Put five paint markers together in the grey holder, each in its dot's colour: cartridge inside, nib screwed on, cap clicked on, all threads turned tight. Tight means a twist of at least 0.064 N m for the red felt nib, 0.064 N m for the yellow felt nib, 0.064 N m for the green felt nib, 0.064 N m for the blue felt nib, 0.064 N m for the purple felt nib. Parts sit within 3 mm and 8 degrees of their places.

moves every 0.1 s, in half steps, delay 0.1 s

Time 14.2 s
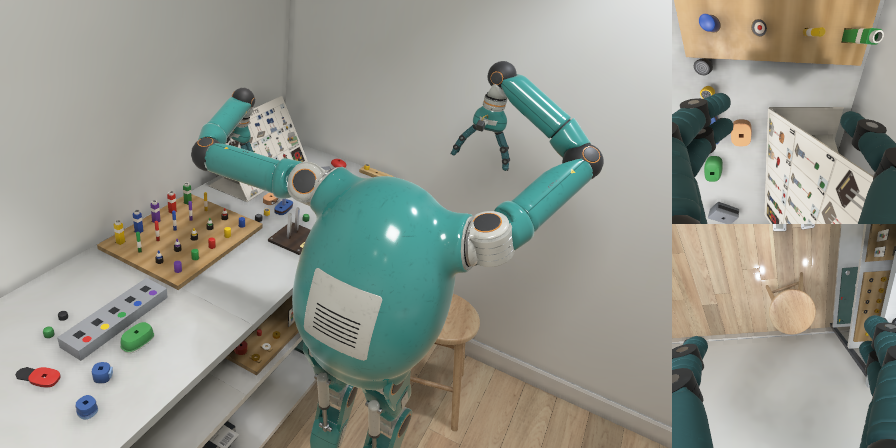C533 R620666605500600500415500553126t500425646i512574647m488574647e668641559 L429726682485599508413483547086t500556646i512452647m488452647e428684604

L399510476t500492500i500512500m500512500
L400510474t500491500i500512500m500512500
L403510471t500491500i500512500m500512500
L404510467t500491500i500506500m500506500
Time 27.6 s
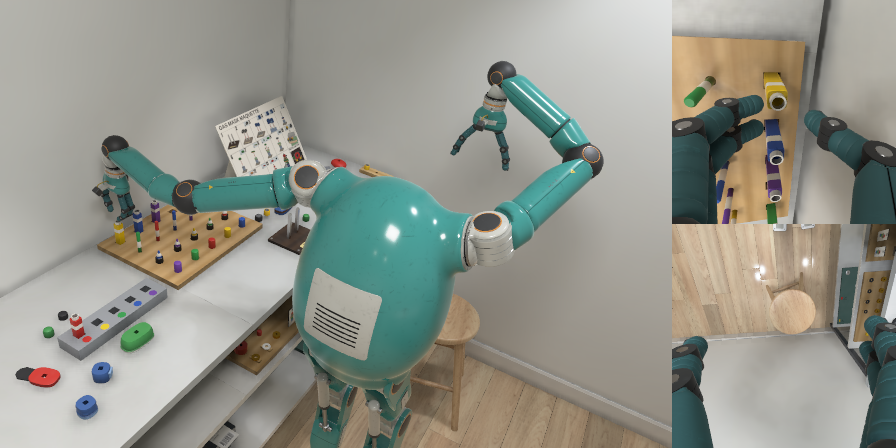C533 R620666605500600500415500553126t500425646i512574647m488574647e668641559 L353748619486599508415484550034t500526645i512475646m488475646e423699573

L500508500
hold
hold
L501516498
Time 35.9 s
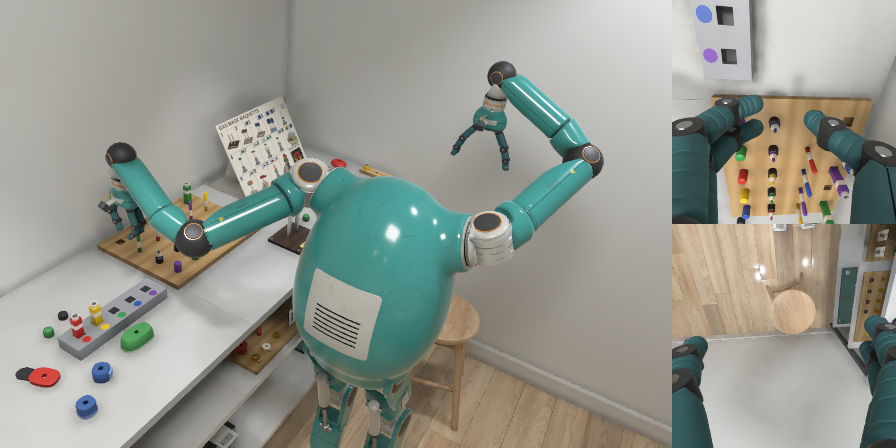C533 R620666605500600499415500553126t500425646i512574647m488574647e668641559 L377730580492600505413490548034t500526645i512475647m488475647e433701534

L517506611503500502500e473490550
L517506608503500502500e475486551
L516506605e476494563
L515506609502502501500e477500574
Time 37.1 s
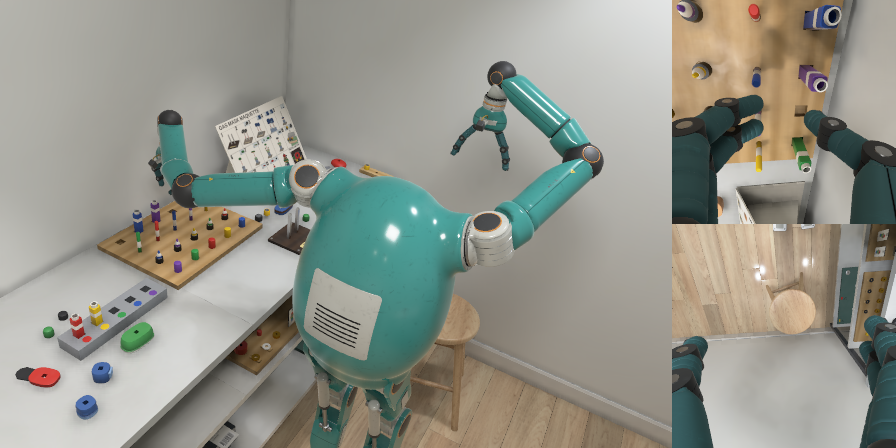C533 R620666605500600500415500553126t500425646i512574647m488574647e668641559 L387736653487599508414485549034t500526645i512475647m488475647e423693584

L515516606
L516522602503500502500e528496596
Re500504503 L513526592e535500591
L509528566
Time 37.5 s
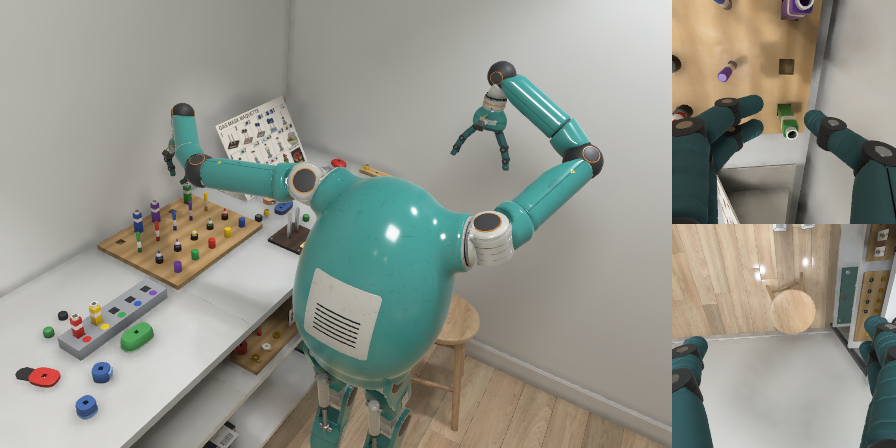C533 R620666605500600499415500553126t500425646i512574647m488574647e668642560 L391740675486599507414484549034t500526645i512475647m488475647e429691606

L506524541
L502520517
hold
hold
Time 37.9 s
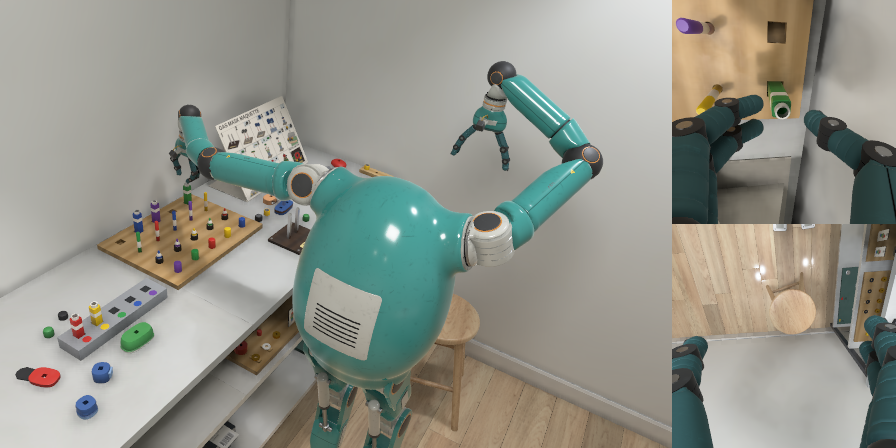C533 R620666605500600499415500553126t500425646i512574647m488574647e668642560 L392744683486599508414484549034t500526645i512475647m488475647e432692612

hold
hold
B504502500
B509504500
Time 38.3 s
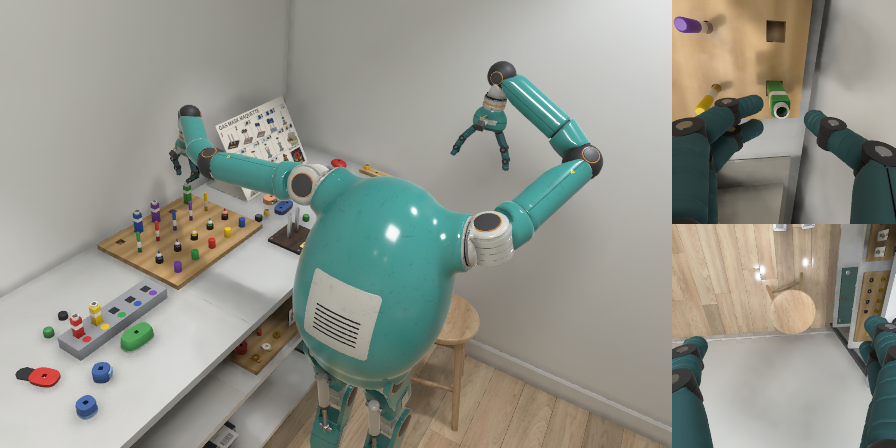C533 R620666605500600500415500553126t500425646i512574647m488574647e668642560 L392744683485599508414483549034t500526645i512475647m488475647e432692612

B509504500
hold
hold
hold
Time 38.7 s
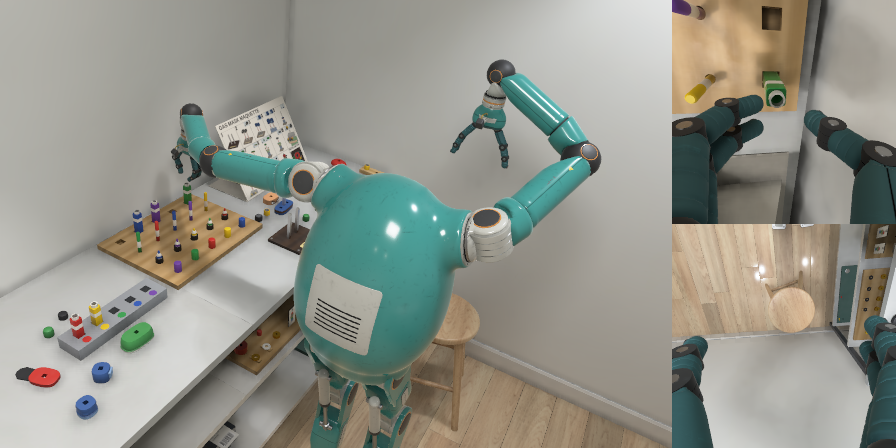C533 R620666609500600499415500553126t500425646i512574647m488574647e668642563 L392745687485599508414483549034t500526645i512475647m488475647e432692615

hold
hold
hold
hold
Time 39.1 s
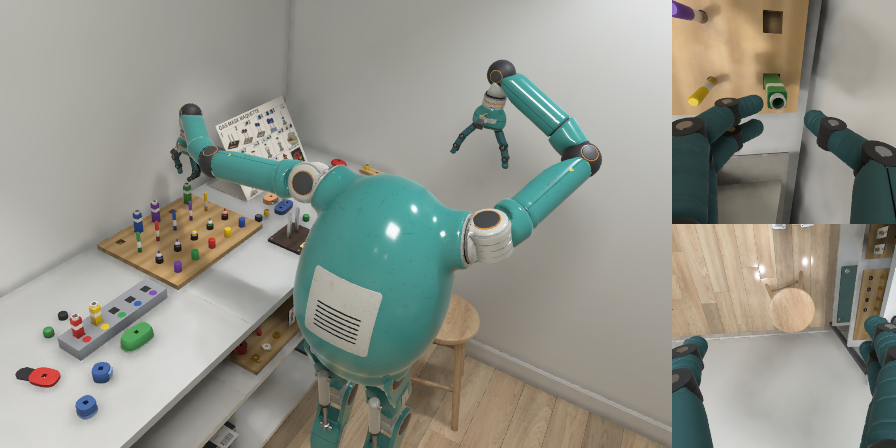C533 R620666608500600499415500553126t500425646i512574647m488574647e668642563 L392745686485599508414483549034t500526645i512475647m488475647e432692614

hold
hold
hold
L502516501
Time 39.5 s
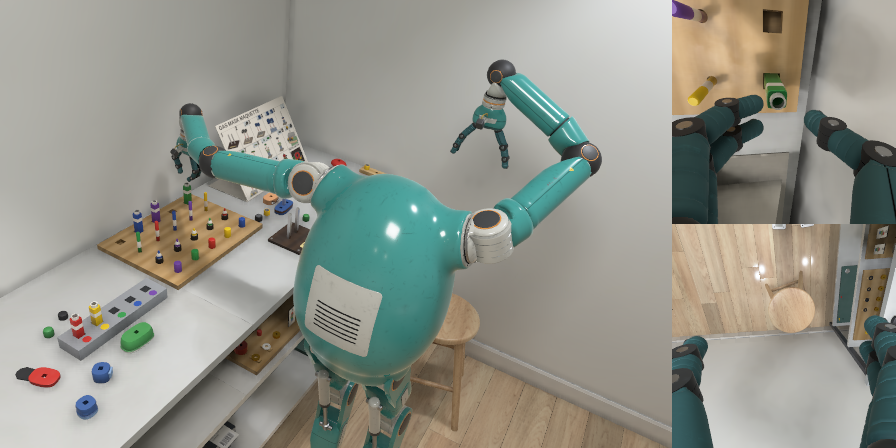C533 R620666608500600500415500553126t500425646i512574647m488574647e668642563 L392744686486599508414483549034t500526645i512475647m488475647e432692614

L502532501
L502548501
L502558501
L500560500
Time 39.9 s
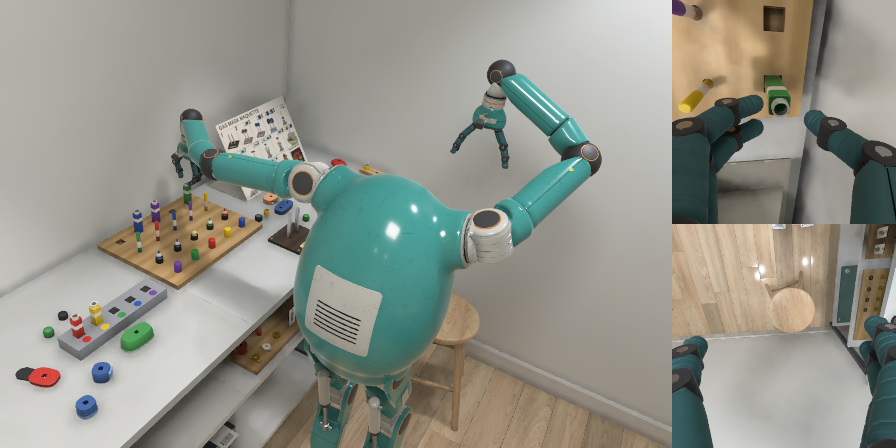C533 R620666608500600500415500553126t500425646i512574647m488574647e668642563 L392753687486599508414483549034t500526645i512475647m488475647e433696615

L500556500
L500546500
L500532500
L500516500
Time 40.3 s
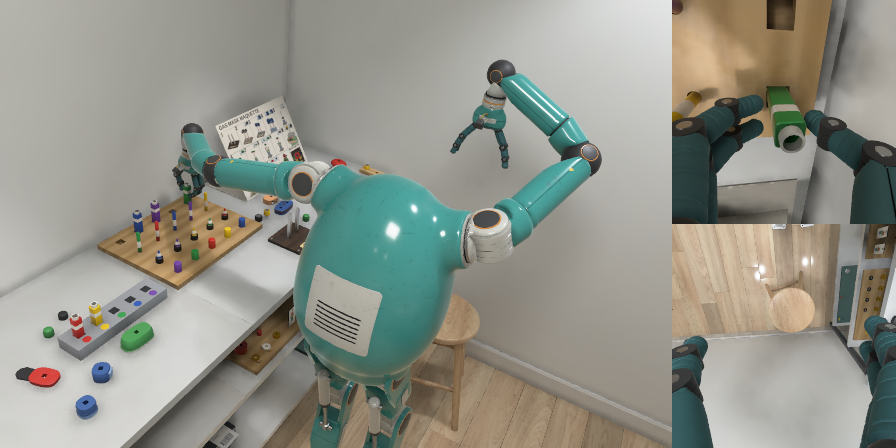C533 R620666608500600500415500553126t500425646i512574647m488574647e668642563 L392764687486599508414483549034t500526645i512475647m488475647e435701616

hold
hold
L500500500500498500500t500497501i500504500m500505500
L500502500t500496501i500505500m500506500
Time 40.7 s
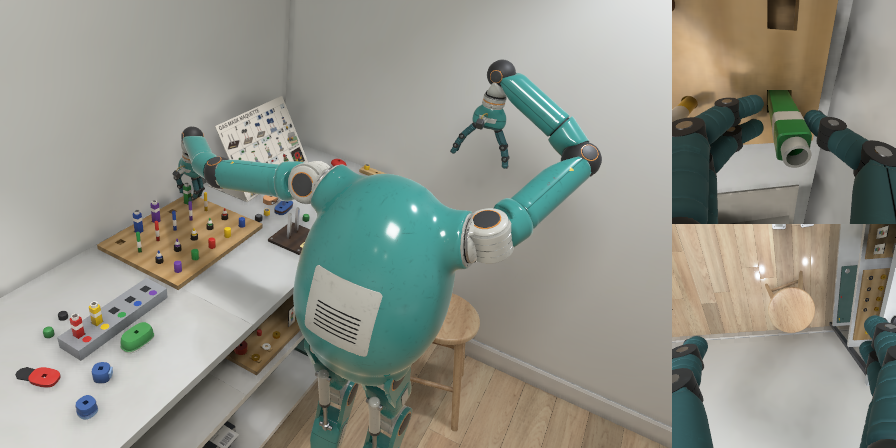C533 R620666608500600500415500553126t500425646i512574647m488574647e668642563 L392765687485599508414483548033t500525645i512475647m488475647e435701616

Lt500495500i500505500
Lt500494500i500505500m500506500
Lt500494500i500505500m500506500
L500498500t500494500i500505500m500506500
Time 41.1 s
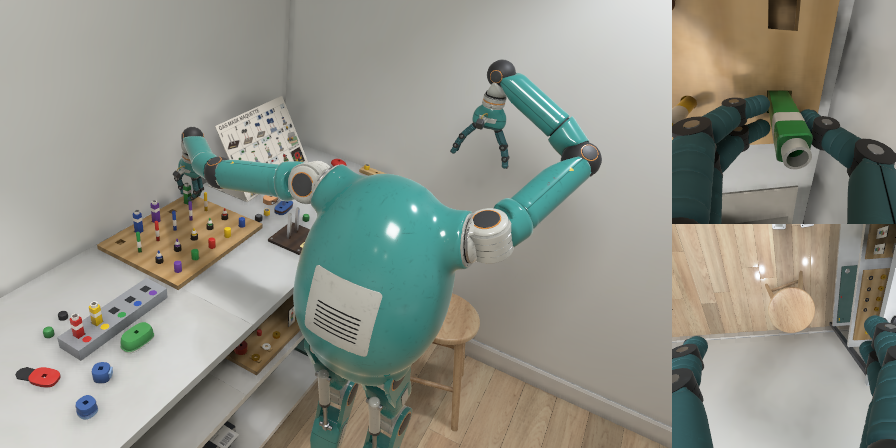C533 R620666608500600500415500553126t500425646i512574647m488574647e668642563 L392765687485599508414483548020t500519646i512481647m488482647e435701616

L500486500t500499500i500505500m500501500
L500470500t500496498i500502499m500504498
L499452494t500492497i500505498m500507497
L498440483t500487495i500507497m500510496e482480475
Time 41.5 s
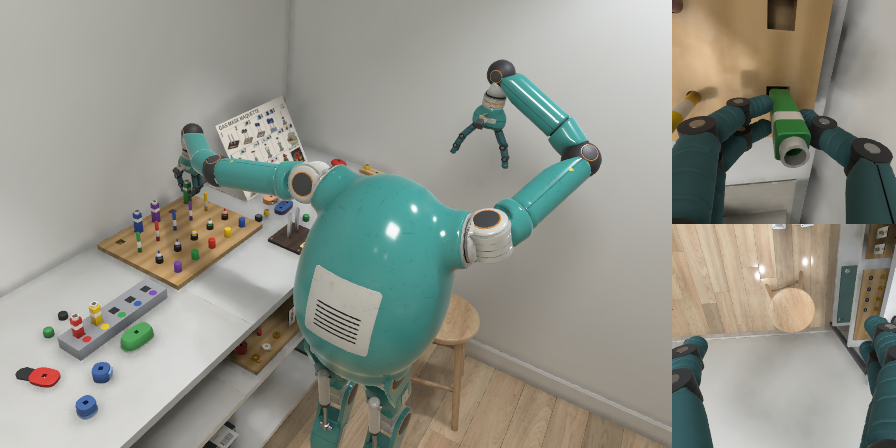C533 R620666608500600499415500553126t500425646i512574647m488574647e668642563 L392759686485599508414483548018t500518646i512483647m488483647e434698614

L496436456i500508497
L494438431498500499500i500509497
L490448413m500510497
L489462402500502497500
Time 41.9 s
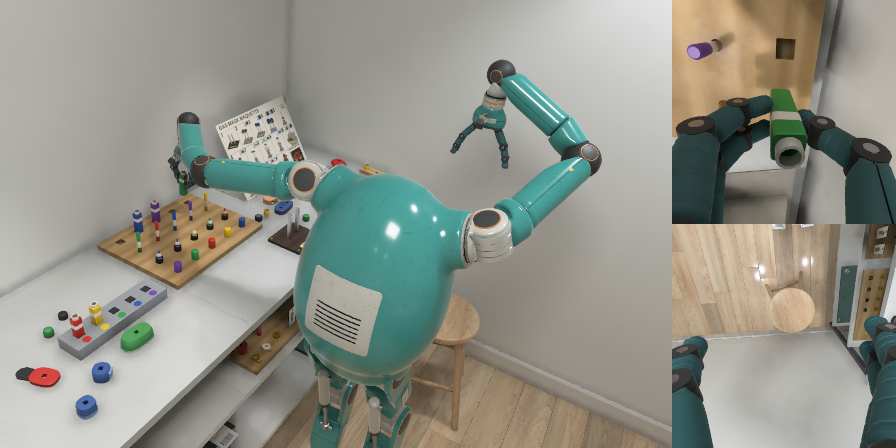C533 R620666608500600499415500553126t500425646i512574647m488574647e668642563 L391745673485599508414483548016t500517645i512483647m488484647e426694599

L488474396e477506400
L487482395497500498500e487510408
L487488395497500498500
L488494396
